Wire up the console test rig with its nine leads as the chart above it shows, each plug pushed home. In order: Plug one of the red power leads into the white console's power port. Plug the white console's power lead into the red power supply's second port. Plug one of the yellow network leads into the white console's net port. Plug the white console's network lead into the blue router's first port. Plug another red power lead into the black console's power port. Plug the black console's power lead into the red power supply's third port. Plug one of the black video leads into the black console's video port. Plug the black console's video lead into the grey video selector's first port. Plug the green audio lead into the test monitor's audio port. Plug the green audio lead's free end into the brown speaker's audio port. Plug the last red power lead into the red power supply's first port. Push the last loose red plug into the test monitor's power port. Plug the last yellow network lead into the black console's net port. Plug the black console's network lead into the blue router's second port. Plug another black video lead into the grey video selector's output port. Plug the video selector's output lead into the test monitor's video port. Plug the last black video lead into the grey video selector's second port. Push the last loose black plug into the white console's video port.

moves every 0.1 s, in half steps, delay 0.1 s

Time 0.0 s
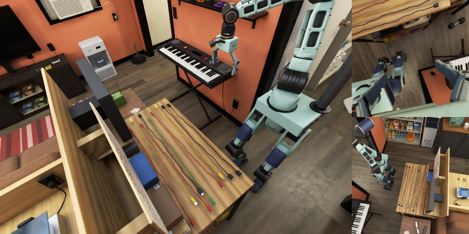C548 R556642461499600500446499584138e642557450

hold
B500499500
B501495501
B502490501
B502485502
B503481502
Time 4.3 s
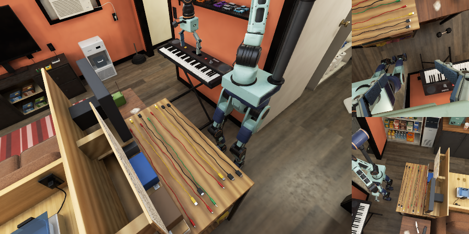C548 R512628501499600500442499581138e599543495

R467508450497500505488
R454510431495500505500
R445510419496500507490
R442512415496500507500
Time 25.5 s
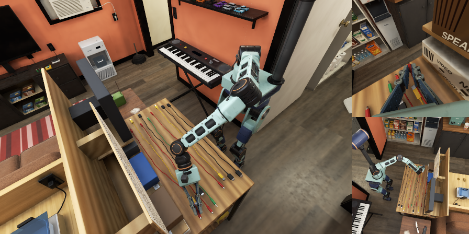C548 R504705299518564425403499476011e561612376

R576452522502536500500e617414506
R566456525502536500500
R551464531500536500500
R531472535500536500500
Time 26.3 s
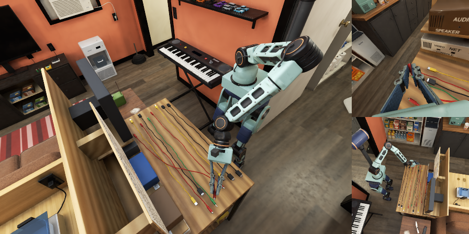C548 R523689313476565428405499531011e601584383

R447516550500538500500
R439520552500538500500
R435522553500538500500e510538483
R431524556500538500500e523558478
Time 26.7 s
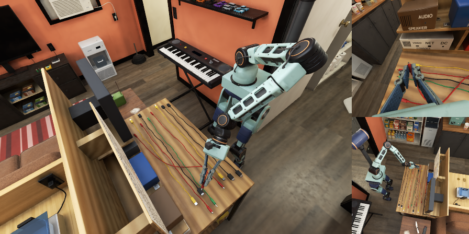C548 R512692324457565437417500556011e604587382

R433522554500536502500e527572477
R431522548500536502500e519574479
R423524523500534500500e495566479
R416528500502530500500e458548480
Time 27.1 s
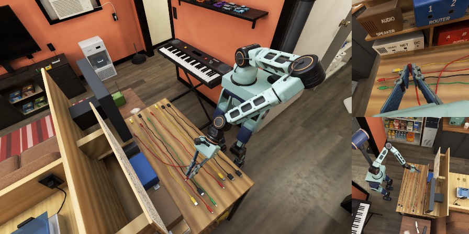C548 R496697335441565451436500577011e608600378

R423526480504520499500e436520485
R439518470501510498500
R458510471500504498500
R472506480500502498500
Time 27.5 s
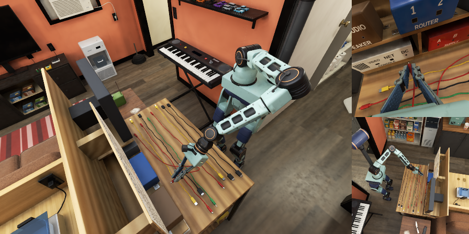C548 R480703332435566462449500586011e596606374

R489504488
R497500497500500500500
hold
hold
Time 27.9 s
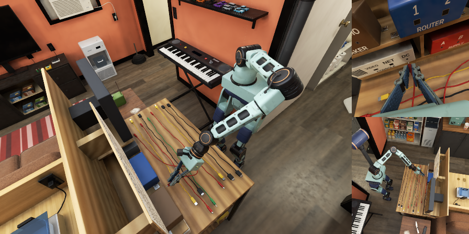C548 R476704329435566463451500587011e591606374

R497500495499500502500
R491502490499500504500
R489502490
R488500495
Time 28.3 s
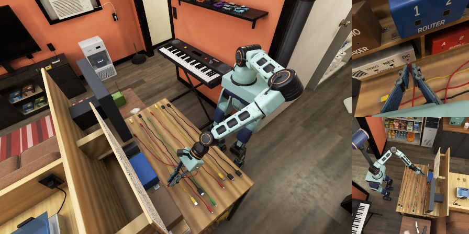C548 R475704328434565463451500587011e591608373

R490500494
R492500494
R492500494
R490500494
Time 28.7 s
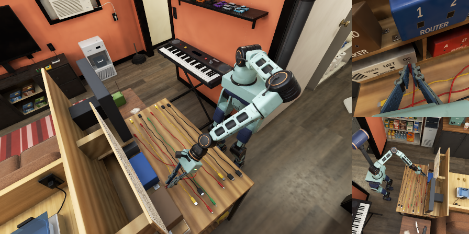C548 R473704327434565463451499587011e589608373

hold
hold
hold
R490498494
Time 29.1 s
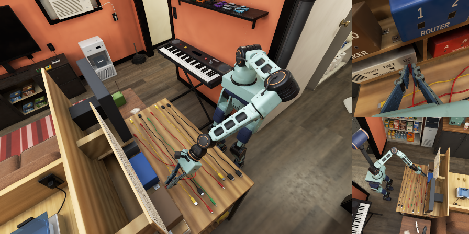C548 R473704326434565463451499587011e588608373

R483498490
R480498486
R476498487
hold
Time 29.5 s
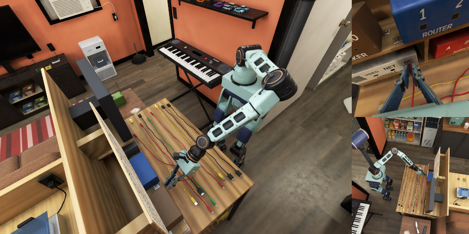C548 R471704325434566463450499587011e585607373

R484498492497500503500
R488498495
R494498500
R498498500
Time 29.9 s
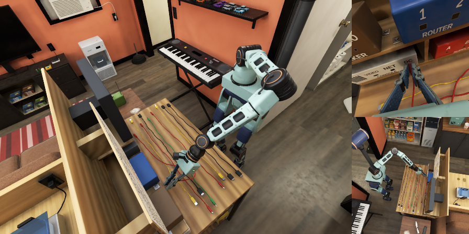C548 R471704325435566463450500587011e585607373

R501500504
hold
hold
R501498504500500500510
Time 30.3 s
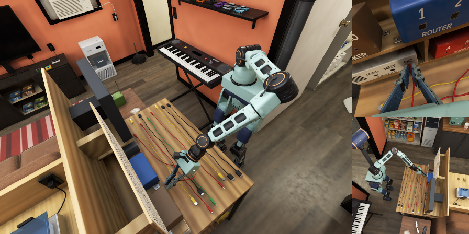C548 R471704325434565462450500587011e587609373

hold
hold
hold
R502498500
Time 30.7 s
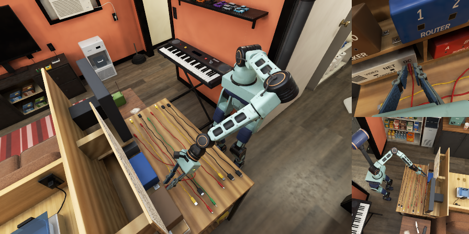C548 R472704326434565462450500587021e588609373

R515484509
R528466522500502500500
R536460545500508502500e542456512
R535466568502512500500e551460514
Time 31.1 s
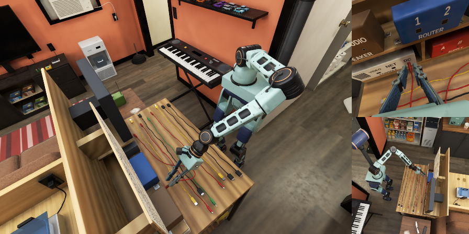C548 R476698329433564462451500587021e591605374

R524486589502520500500e553492507
R508504599500526500500e543520500
R495510604500530500500e530526497
R487510606500530500500e516522496
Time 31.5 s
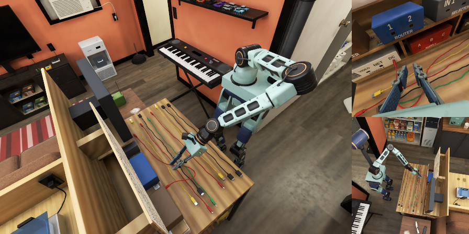C548 R479696349429565473465500594021e602603376

R476508603500530502500e493516496
R465504599500530502500e472502497
R456502595502530500500e454490497
R449500593502530500500e440484498
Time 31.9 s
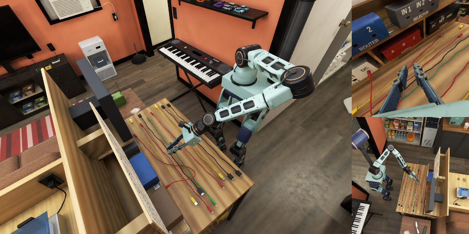C548 R473698371424564490487500599021e602606375

R444500588500530500500e428484499
R443500586500528500500
R441498587500528500500
R441498585500528500500
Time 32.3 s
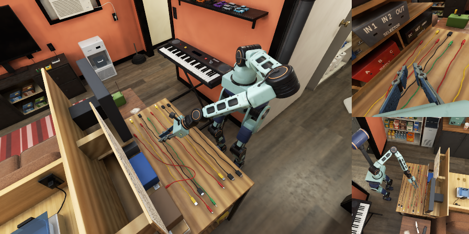C548 R460697391424564507509500600021e587604374

R438500583500528498500
R435504578502528500500
R427510570500528500500
R418518553500528500500
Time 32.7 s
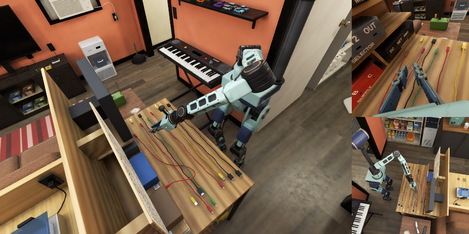C548 R445698408427564524531500595021e567599378

R412528528500528500500e380504556
R412536503500524500500e392528554
R425538490500518498500e405538550
R438530484498512500500e428540541
